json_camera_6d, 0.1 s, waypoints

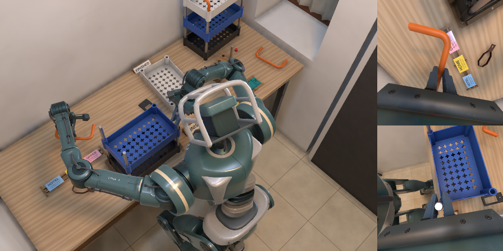R -53 -22 1605, -38 75 54, -68 -62 39, 13. L -501 53 1709, 0 54 84, -1 84 -54, 13. Base. Camera 2317, 1 -55 -84
{"right": {"position": [-0.053, -0.022, 1.605], "rotation": [-0.628, 0.221, -0.746, -0.679, -0.623, 0.388], "gripper": 0.013}, "left": {"position": [-0.501, 0.053, 1.709], "rotation": [1.000, 0.011, -0.008, -0.014, 0.838, -0.545], "gripper": 0.013}, "base": [0.000, 0.000, 0.000]}

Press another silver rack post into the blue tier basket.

{"right": {"position": [-0.053, -0.013, 1.617], "rotation": [-0.632, 0.224, -0.742, -0.679, -0.621, 0.391], "gripper": 0.000}, "left": {"position": [-0.502, 0.054, 1.709], "rotation": [1.000, 0.022, -0.003, -0.020, 0.838, -0.545], "gripper": 0.000}, "base": [0.000, 0.000, 0.000]}
